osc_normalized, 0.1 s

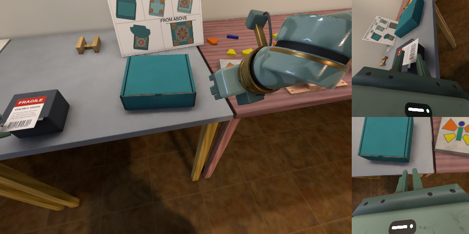R 503 -102 146, 58 22 -78, 35 -93 0, 13. L 432 419 90, 64 -71 -30, -51 -11 -85, 32. Base. Head 0 52. Camera 214 0 408, 61 0 -79, 0 -100 0

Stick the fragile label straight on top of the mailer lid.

[0.000, 0.000, 0.000, 0.000, 0.000, 0.000, 0.77, 0.000, 0.000, 0.000, 0.000, 0.000, 0.000, 1.00, 0.000, 0.000, 0.000, 0.000, 0.000]
